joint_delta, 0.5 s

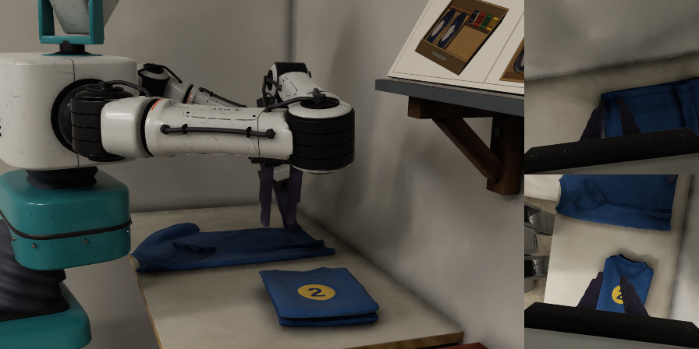R joints 90 52 -80 121 -84 89 -8, 391 -161 158, 4 17 -99, 98 -22 0, 38. L joints 93 24 -116 63 97 -55 25, 648 186 17, 26 -7 -96, -23 -97 1, 28. Torso joints 338. Base. Camera -223 -1137 489, 50 84 -21, 86 -51 2

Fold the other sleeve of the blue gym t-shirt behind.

R500499500498500500500500 L496494499498498500506492 B500500500
